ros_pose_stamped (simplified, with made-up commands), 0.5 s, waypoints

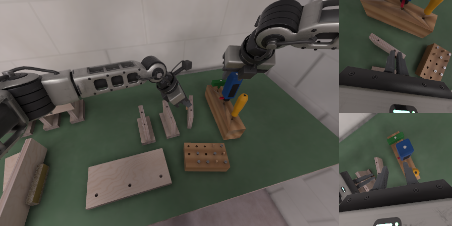R 510 -200 256, 50 -4 -87, -9 -100 0, 38. L 509 -66 131, 16 -55 -82, -96 -28 0, 6. Base. Head 0 50. Camera 117 1 535, 64 0 -77, 1 -100 0
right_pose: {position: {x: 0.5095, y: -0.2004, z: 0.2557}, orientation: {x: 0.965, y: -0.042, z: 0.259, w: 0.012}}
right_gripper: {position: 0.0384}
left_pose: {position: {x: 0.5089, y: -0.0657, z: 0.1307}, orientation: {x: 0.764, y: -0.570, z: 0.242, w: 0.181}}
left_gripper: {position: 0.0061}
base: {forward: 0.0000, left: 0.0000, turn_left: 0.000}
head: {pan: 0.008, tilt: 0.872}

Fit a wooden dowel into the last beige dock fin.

right_pose: {position: {x: 0.5096, y: -0.2004, z: 0.2556}, orientation: {x: 0.965, y: -0.042, z: 0.259, w: 0.012}}
left_pose: {position: {x: 0.5154, y: -0.0862, z: 0.1140}, orientation: {x: 0.763, y: -0.572, z: 0.242, w: 0.181}}
left_gripper: {position: 0.0004}
base: {forward: -0.0001, left: 0.0000, turn_left: 0.000}
head: {pan: 0.010, tilt: 0.872}
